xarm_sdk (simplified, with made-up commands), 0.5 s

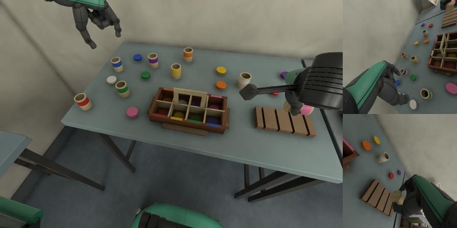R 482 -214 106, 9 -42 -90, 99 -2 11, 21, tips 15 22 124, 14 70 125, 7 45 62, -10 43 56, -22 42 51. L 519 310 218, 11 3 -99, -78 62 -6, 41, tips 15 -8 124, 15 -83 126, 6 -43 75, -10 -40 66, -22 -39 60. Base. Camera 157 20 431, 56 18 -81, 24 -97 -5
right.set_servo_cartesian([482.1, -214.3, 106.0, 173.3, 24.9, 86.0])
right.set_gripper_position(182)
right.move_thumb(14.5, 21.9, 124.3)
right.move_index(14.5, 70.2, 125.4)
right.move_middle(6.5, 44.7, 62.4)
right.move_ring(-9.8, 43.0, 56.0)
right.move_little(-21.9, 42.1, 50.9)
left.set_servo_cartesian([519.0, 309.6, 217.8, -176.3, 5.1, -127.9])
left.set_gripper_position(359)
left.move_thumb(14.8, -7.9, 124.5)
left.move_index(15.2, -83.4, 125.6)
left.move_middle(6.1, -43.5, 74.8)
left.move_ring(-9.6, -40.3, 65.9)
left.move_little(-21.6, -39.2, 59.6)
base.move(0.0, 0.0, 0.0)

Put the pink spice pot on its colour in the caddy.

right.set_servo_cartesian([488.0, -181.2, 131.9, 160.5, 41.5, 87.6])
right.set_gripper_position(45)
right.move_thumb(15.0, 35.9, 121.3)
right.move_index(16.8, 56.1, 122.4)
right.move_middle(6.5, 44.7, 62.3)
right.move_ring(-9.9, 43.4, 56.0)
right.move_little(-21.5, 42.1, 50.9)
left.set_servo_cartesian([517.4, 198.1, 262.4, -169.2, -2.5, -132.3])
left.set_gripper_position(292)
left.move_thumb(14.8, -10.3, 124.4)
left.move_index(15.2, -80.0, 125.6)
left.move_middle(6.1, -43.5, 72.8)
left.move_ring(-10.6, -40.4, 65.9)
left.move_little(-20.6, -39.2, 59.7)
base.move(-0.1, -0.1, 0.0)
